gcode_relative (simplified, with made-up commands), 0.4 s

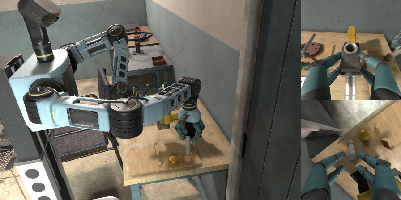R 564 -173 127, 0 0 -100, -80 60 0, 31, tips 19 -23 131, 19 24 131, -19 23 131, -19 -24 131. L 479 12 151, 79 1 -61, 1 -100 0, 30, tips 18 23 130, 19 -24 131, -19 -25 131, -19 24 131. Base. Camera 325 -910 715, 11 87 -47, 98 -17 -9

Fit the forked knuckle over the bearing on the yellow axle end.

T1 G91 G1 X-0.1 Y-0.2 Z-0.4 A0.0 B0.0 C0.0 S31.7
T2 G91 G1 X4.0 Y0.6 Z-0.2 A0.0 B0.0 C0.0 S15.7
